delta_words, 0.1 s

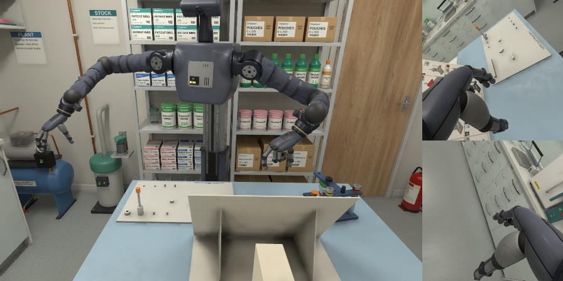R -676 430 1024, 0 100 0, -70 0 -71, 96, tips 15 -12 123, 21 106 124, 4 106 125, -13 107 122, -28 104 102. L 249 417 827, 0 100 1, 99 -1 11, 75, tips 15 -2 124, 24 -91 125, 6 -92 125, -10 -41 66, -21 -39 60. Base. Camera 615, 0 37 93, 100 -1 0

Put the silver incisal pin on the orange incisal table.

R right 0t500500500 L left 55 up 4 near 7 ccw 1 open 1t500500500i500499500m500499500r500500500l501500499 B500500500
